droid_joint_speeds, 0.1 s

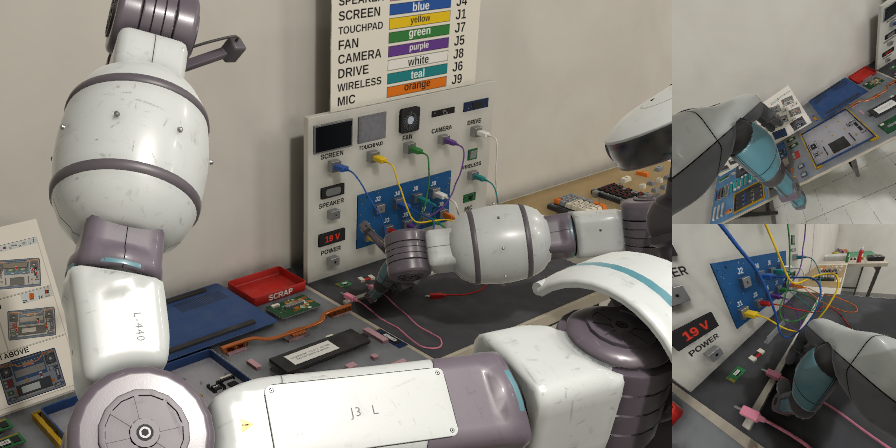R joints 102 37 -86 87 25 -87 148, 932 -250 6, 57 9 -82, 17 -98 1, 18, tips 24 32 133, 26 85 135, 9 54 93. L joints 129 77 -55 110 86 -98 30, 609 461 482, 0 0 -100, -100 0 0, 119, tips 21 14 152, 30 -130 154, 6 -130 154. Torso joints 380. Base. Camera -397 959 887, 72 -58 -38, -63 -78 1

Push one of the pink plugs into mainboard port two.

[-0.01, -0.04, 0.01, -0.04, 0.00, -0.09, 0.06, 0.86, 0.000, 0.011, -0.001, 0.000, -0.011, 0.001, 0.000, 0.000, 0.000, 0.00, 0.00, 0.00, 0.00, 0.00, 0.00, 0.00, 0.00, 0.000, 0.000, 0.000, 0.000, 0.000, 0.000, 0.000, 0.000, 0.000, 0.000, 0.000, 0.000, 0.00]
